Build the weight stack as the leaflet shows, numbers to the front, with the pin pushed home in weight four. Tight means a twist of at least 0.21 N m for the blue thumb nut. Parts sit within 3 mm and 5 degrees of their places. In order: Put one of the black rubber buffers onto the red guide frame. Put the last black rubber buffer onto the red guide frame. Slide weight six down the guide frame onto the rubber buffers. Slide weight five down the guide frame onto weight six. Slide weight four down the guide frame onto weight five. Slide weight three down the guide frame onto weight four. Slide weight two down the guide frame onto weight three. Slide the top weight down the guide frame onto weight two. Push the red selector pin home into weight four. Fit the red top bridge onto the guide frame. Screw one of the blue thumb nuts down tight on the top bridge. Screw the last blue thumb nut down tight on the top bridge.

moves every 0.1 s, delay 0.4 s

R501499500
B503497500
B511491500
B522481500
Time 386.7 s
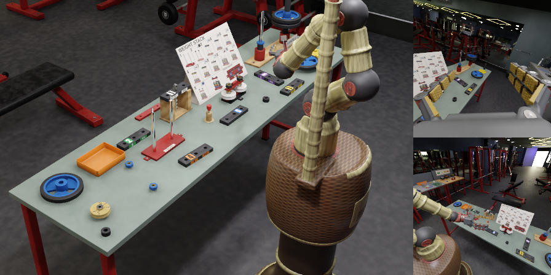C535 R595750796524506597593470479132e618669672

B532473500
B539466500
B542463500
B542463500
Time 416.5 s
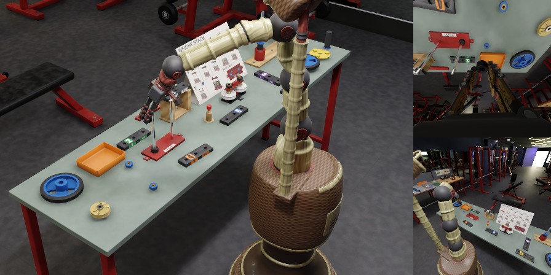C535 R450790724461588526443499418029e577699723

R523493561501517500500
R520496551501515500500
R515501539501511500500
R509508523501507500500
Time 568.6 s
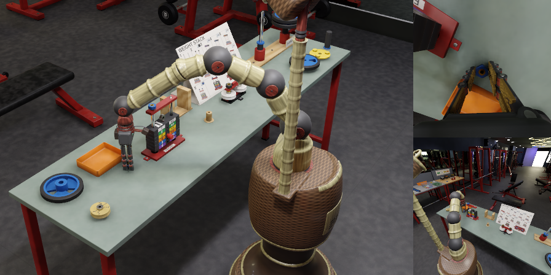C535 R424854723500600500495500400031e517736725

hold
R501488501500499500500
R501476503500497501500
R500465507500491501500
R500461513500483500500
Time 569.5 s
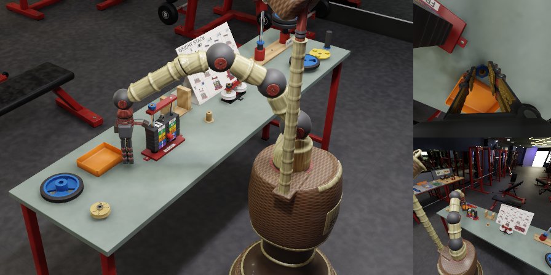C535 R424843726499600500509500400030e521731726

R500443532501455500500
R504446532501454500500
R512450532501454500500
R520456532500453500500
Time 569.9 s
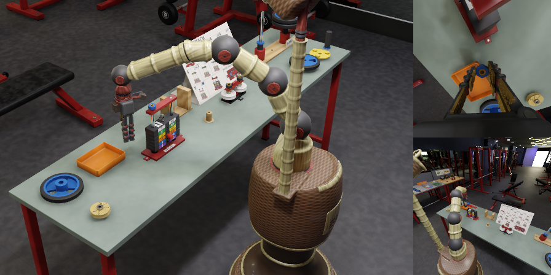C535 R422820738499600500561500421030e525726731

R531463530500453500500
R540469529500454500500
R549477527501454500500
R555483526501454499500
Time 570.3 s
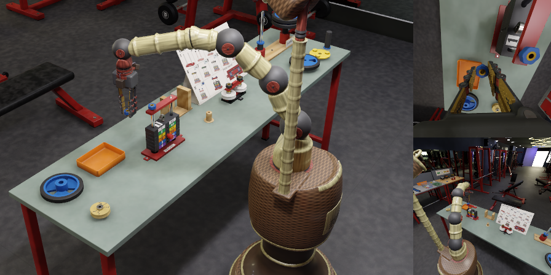C535 R426800752499600500597501475030e531721736

R558488525501456499500
R557491523500459499500
R548496519500466499500
R536501514500475499500
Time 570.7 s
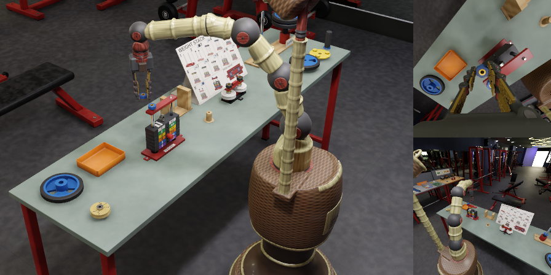C535 R445791763498600501592501540030e548711738

R521509508501485499500
R511512504501492499500
R505509502
R503503501500499500500
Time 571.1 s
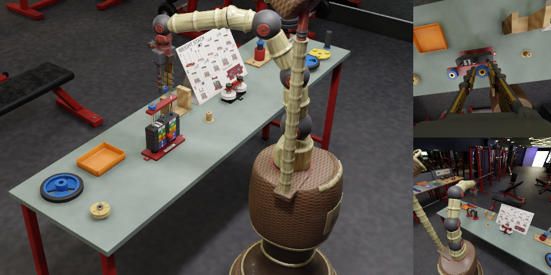C535 R464789771498600500562501578030e563705737

hold
hold
hold
hold
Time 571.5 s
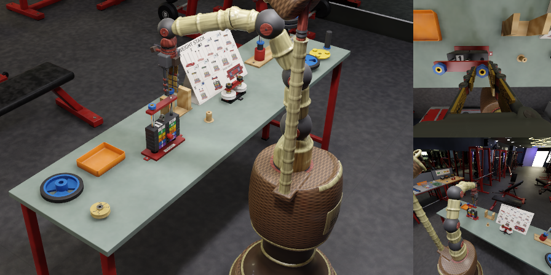C535 R467793772499600501557499582030e565705737

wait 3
R502501500499498500500
R502503500499496500500
R501505501
R501504501
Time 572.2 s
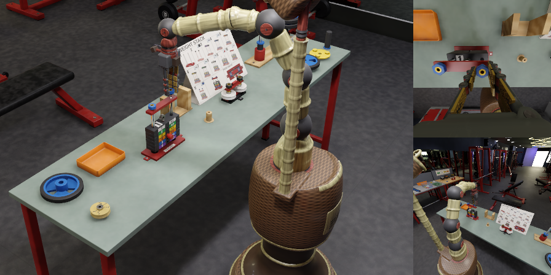C535 R467793772499600501556500583030e565705737

R502504500
R502503500500504500500
R502501500500523500500
R501501500500544500500
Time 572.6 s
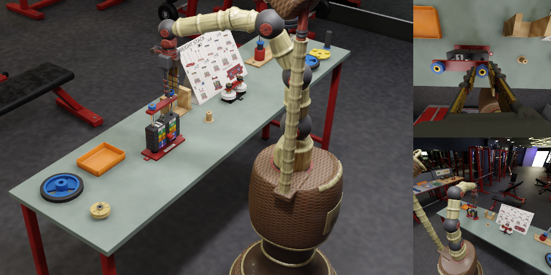C535 R467795772499600500554500584030e564705738

R501501500500556500500
R501501500500558500500
R501501500500559500500
R501501500500559500500
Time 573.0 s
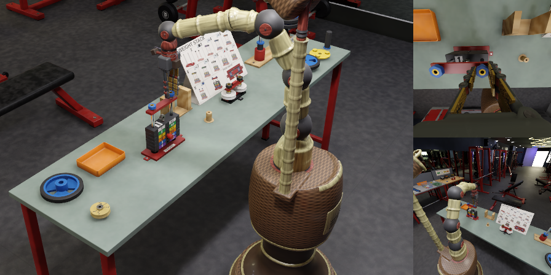C535 R467796772499600500570500572030e564705738

R501501500500559500500
R501501500500559500500
R501500500500559500500
R501500500500559500500
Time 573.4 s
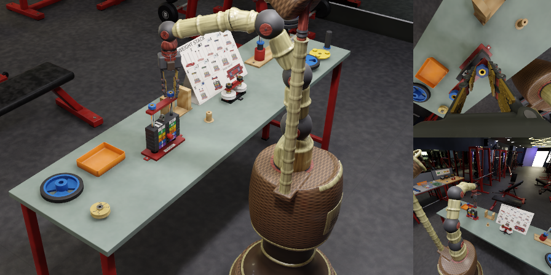C535 R467796772499600501600501497030e564705738

R501500499500559501500
R501500499500559501500
R501500499500559500500
R501500500500559500500
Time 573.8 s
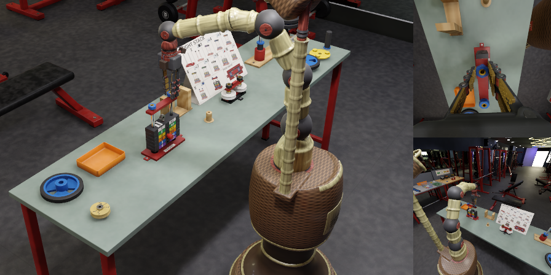C535 R467797772499600501566501424030e564705738

R501500500500559501500
R501500500500559501500
R501500500500559500500
R501500500500559500500
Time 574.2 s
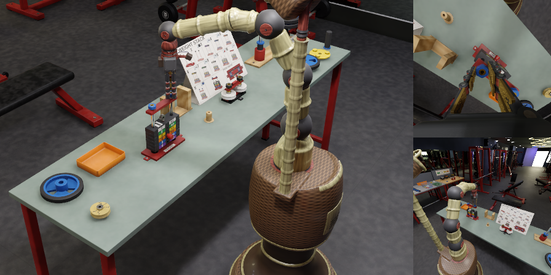C535 R467797772500600501488501401030e564705738

R501500500500559500500
R501500500500559500500
R501500500500559500500
R501500500500559500500
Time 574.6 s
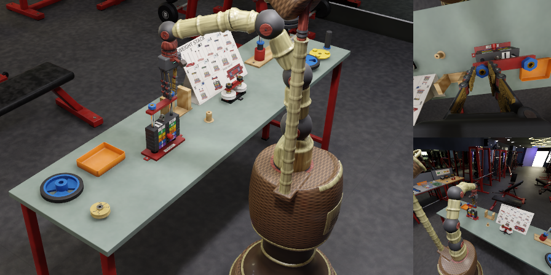C535 R467797772500600501419500442030e564705738

R501500500500559500500
R501500500500559500500
R501500500500559500500
R501500500500559500500
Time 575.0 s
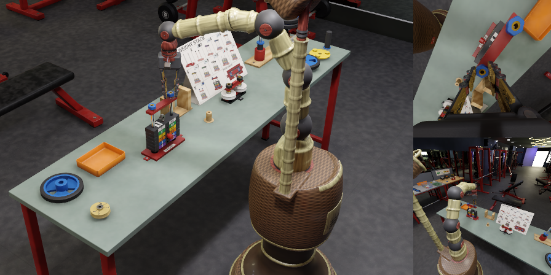C535 R467797772499600500402499521030e564705738

R501500500500559500500
R501500500500556500500
R501500500500536500500
R501500500500515500500
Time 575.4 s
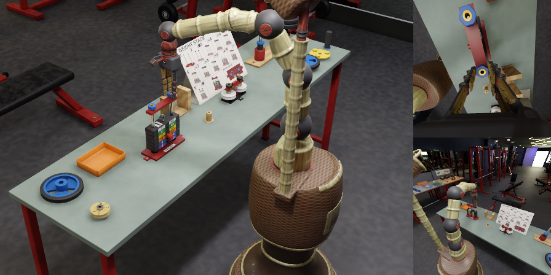C535 R467797772499600500450499586030e564705738

hold
hold
R502500500500500500511
hold
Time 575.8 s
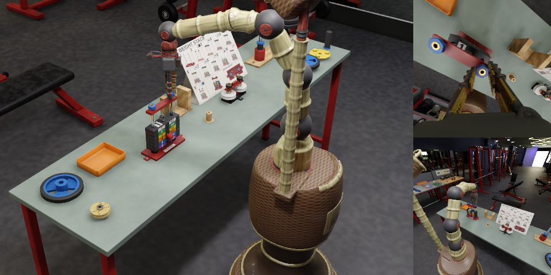C535 R467797772499600500510500600030e564705738

hold
hold
hold
hold
R502497500500496500500
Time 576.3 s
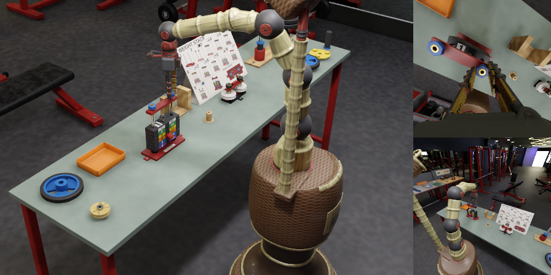C535 R467797772499600500511500599033e564705738

R502497500500478500500
R501497501500457500500
R502498501500446500500
R502498501500444500500
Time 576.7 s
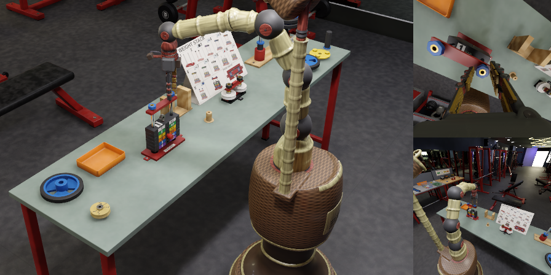C535 R467797772499600500509500600042e564705738

R502498500500444500500
R502498500500444500500
R502498500500444500500
R502499500500443500500
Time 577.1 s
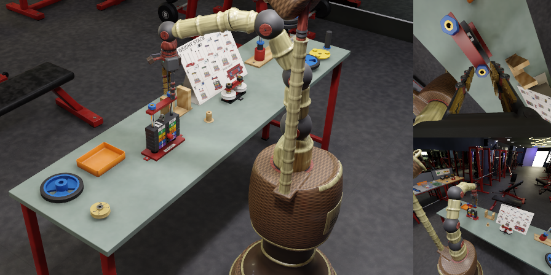C535 R467797772499600501444499583042e564705738

R501499501500443500500
R501499501500444500500
R501498501500444500500
R502498500500444500500
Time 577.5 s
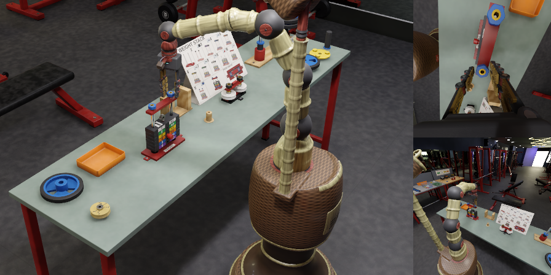C535 R467797772499600501401499517042e564705737

R502498500500444500500
R502498500500444500500
R501498501500443500500
R501498501500443500500
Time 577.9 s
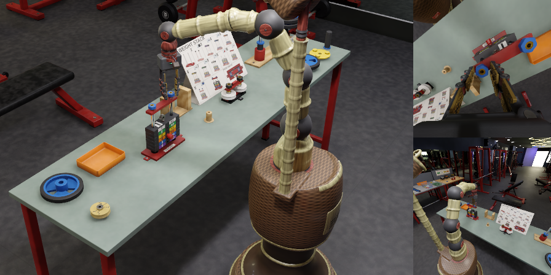C535 R467797772499600501419500441042e564705737

R501499501500444500500
R501499500500444500500
R502498500500444500500
R502498500500444500500
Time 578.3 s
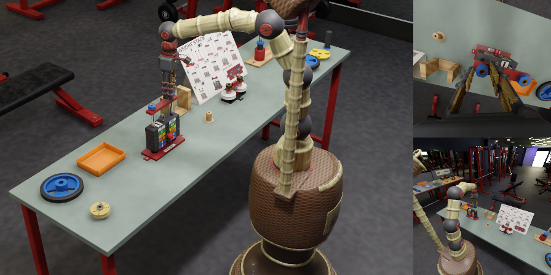C535 R467797772499600501487501401042e564705737

R502498500500444500500
R501499500500444500500
R501498500500443500500
R501498500500443500500
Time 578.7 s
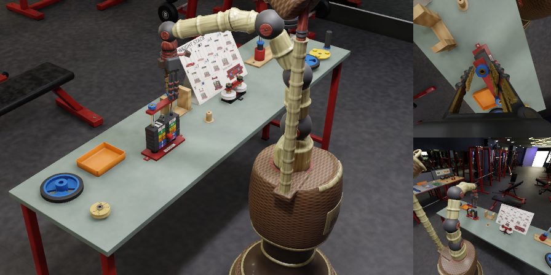C535 R467797772499600501562501422042e564705737

R502498500500444500500
R502499500500448500500
R502499500500466500500
R501498500500486501500
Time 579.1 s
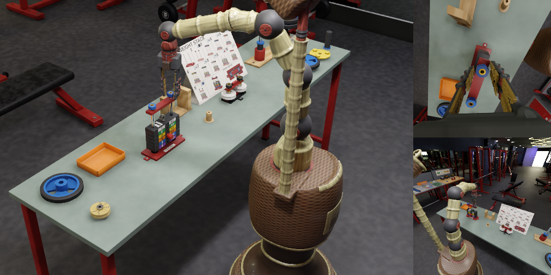C535 R467797772499600501600501491042e564705738

hold
R502498501500501500484
R502499501500501500500
hold
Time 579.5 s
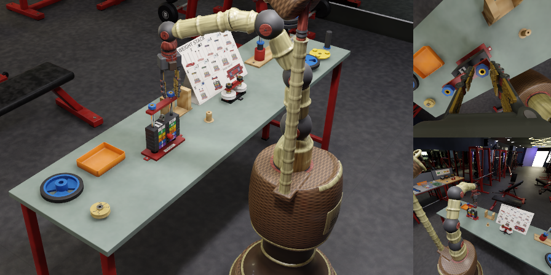C535 R467797772499600501591501541042e564705737

hold
hold
hold
hold
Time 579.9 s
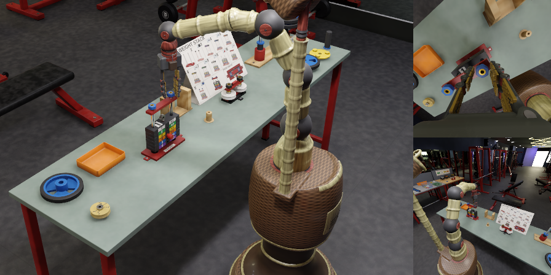C535 R467797772499600501592501540042e564705738

hold
hold
R502498500500500500494
R502498500500503500500
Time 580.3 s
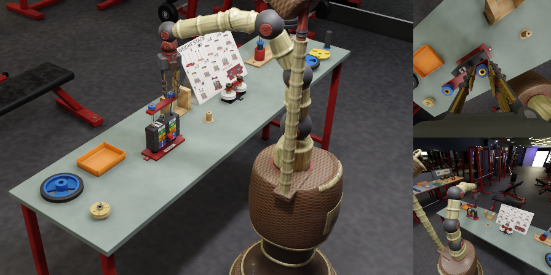C535 R467797772499600501592501540031e564705737

R502498500500522500500
R502498500500543500500
R501498500500554500500
R501498500500556500500
R502498500500556500500
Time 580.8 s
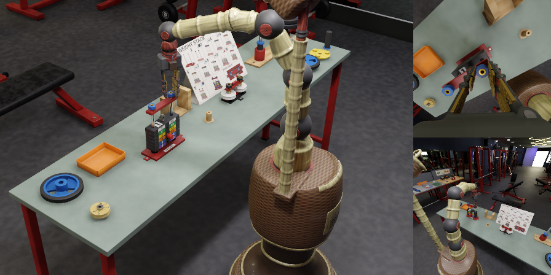C535 R467797772499600501596501529030e564705737

R502498500500557500500
R502498500500557500500
R502498500500556500500
R502498500500556500500
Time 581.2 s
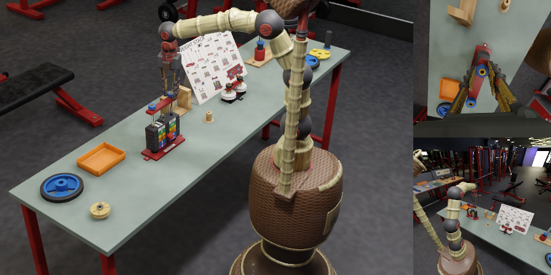C535 R467797772499600501588501453030e564705737

R501498500500557500500
R501498500500557500500
R501498500500556500500
R501498500500556500500
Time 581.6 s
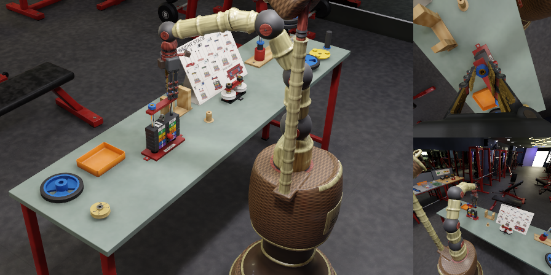C535 R467797772499600501527501404030e564705737

R501498500500556500500
R501498500500557500500
R501498500500557500500
R501498500501556500500
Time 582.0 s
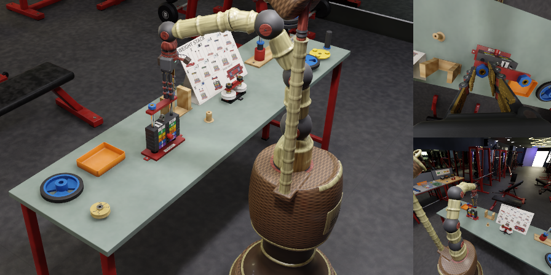C535 R467797772500600501450500414030e564705738

R501498500501556500500
R501498500500556500500
R501498500500557500500
R501498500500557500500
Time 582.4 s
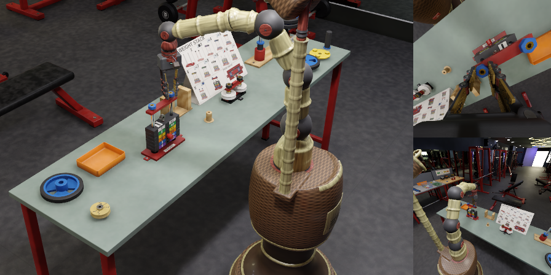C535 R467797772500600500403500477030e564705738

R501498500500556500500
R501498500500556500500
R501498500500557500500
R501498500500557500500
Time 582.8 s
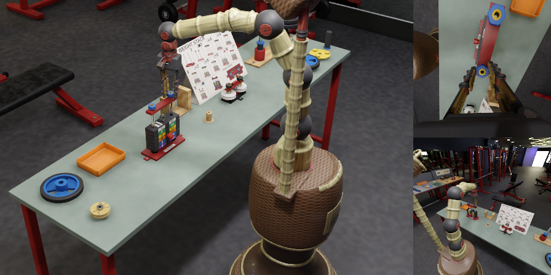C535 R467797772500600500416499554030e564705738

R501498500500553500500
R501498500500534500500
hold
R501498500500502500500
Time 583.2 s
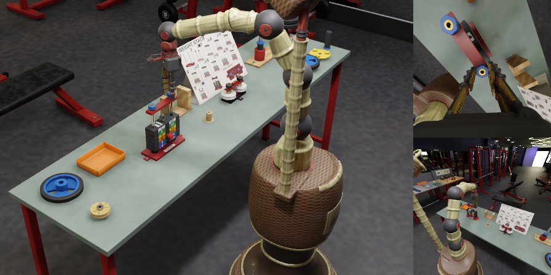C535 R467797772499600500481500598030e564705738

hold
R501498500500500500511
hold
hold
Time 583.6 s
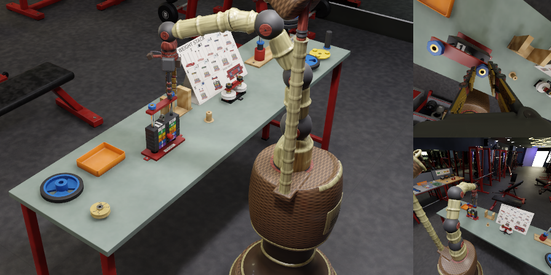C535 R467797772499600500511500599030e564705738

hold
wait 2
R503499501500496500500
R503499501500478500500
R502498500500457501500
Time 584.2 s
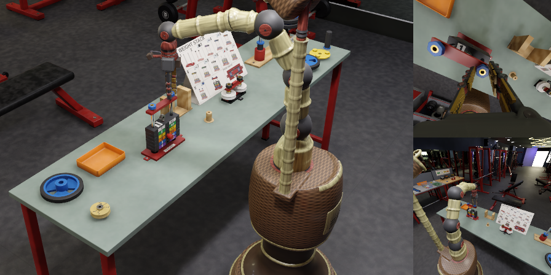C535 R467797772499600500511500599042e564705738

R501498500500446501500
R502498500500444500500
R502498501500444500500
R501498501500443500500
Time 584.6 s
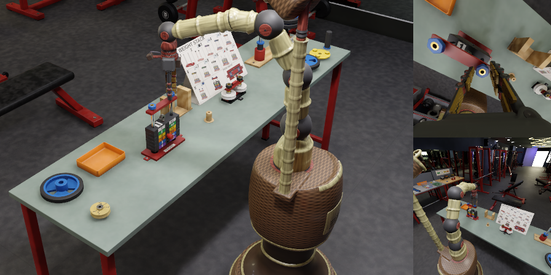C535 R467797772500600500491500600041e564705738

R501498501500443500500
R502499500500444500500
R502499500500444500500
R502498500500444500500
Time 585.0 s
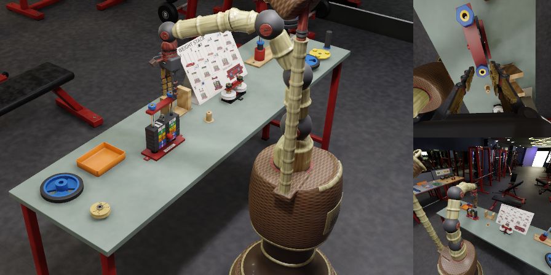C535 R467797772499600501422499563041e564705738

R501498501500444500500
R501498501500444500500
R502499501500443500500
R502498500500443500500
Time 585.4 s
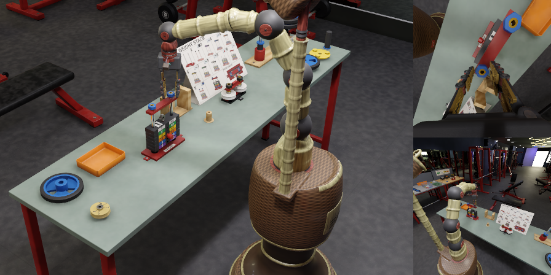C535 R467797772499600501401499487041e564705737

R502498500500444500500
R501498500500444500500
R501498500500444500500
R501499500500444500500
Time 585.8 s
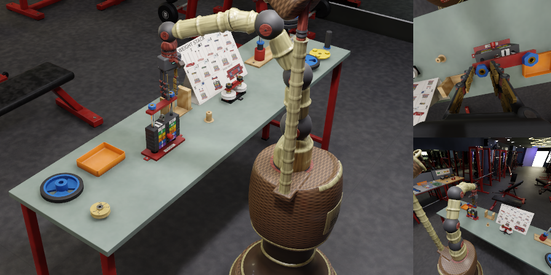C535 R467797772499600501441500419041e564705737

R501498501500444500500
R502498501500443500500
R502498500500443500500
R502499500500444500500
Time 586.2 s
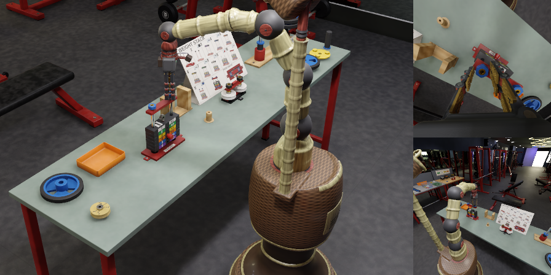C535 R467797772499600501517501401041e564705737

R501499500500444500500
R501498500500444500500
R501498500500444500500
R502498500500447501500
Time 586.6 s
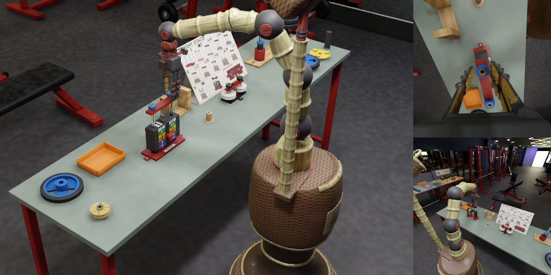C535 R467797772499600501583501444041e564705738

R502499500500466500500
R502498500500487500500
hold
R501498500500500500484
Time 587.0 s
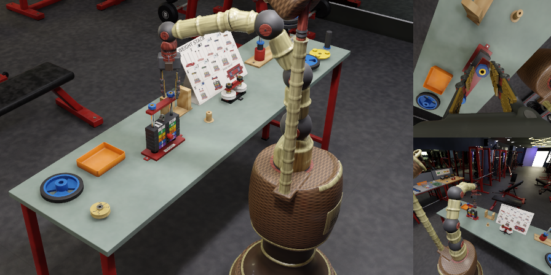C535 R467797772499600501598501521041e564705737

hold
hold
hold
hold
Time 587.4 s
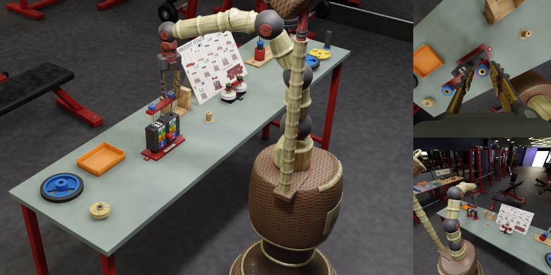C535 R467797772499600501592500540041e564705737

hold
hold
hold
R501499501500503501494
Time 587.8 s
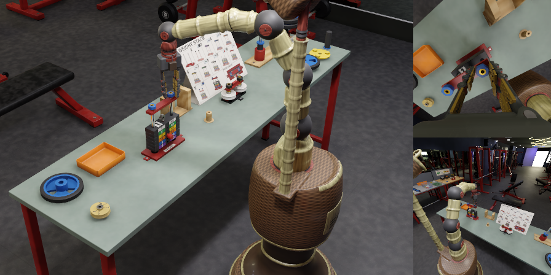C535 R467797772500600501592500540031e564705737

R501499501500522501500
R501499501500543501500
R501499501500554501500
R502499501500556501500
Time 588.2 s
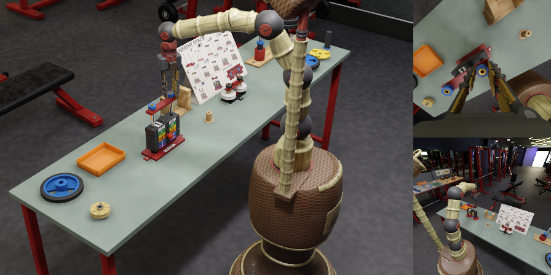C535 R467797772499600501592500539030e564705737

R502499501500557501500
R502499501500557501500
R502499500500556501500
R502499500500556501500
